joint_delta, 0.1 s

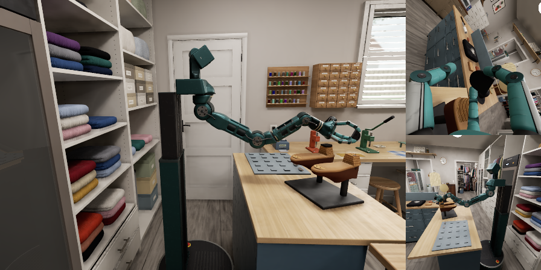R joints 8 56 69 10 -62 66, 824 -165 1199, 77 -60 -19, -47 -75 47, 55, tips 0 -47 153, 27 16 153, -26 15 152. Torso joints 685. Base. Camera 161 -1211 1433, -7 98 -21, 100 7 -2

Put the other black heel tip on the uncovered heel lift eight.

R530524494543486654485t500500500i488493496m511494496 B500500500
